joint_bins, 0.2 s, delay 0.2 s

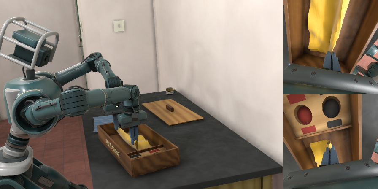R joints 124 58 -123 111 -75 81 -54, 424 -281 63, 0 0 -100, -98 -19 0, 3. L joints 111 -1 -104 89 112 -78 6, 383 -82 63, -1 2 -100, -98 -20 0, 3. Torso joints 250. Base. Camera 212 -1549 605, 19 95 -26, 97 -22 -8

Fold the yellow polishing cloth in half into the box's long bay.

119 133 135 132 122 129 131 8 126 127 126 131 125 132 132 7 128 128 128 128
